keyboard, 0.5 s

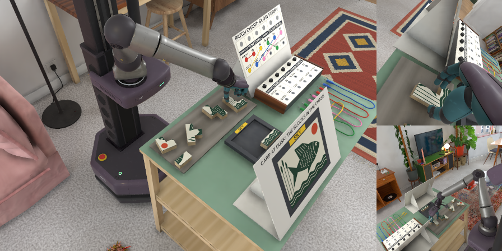R 187 915 937, 0 100 0, 76 0 65, 41, tips 15 19 124, 24 75 126, 6 75 125, -10 41 66, -21 39 59. Base. Camera 1725, 0 76 65, 100 -1 0

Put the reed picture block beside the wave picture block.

> f22 s1 x8 thumb 0 5 0 index 0 -5 0 middle 0 -4 0
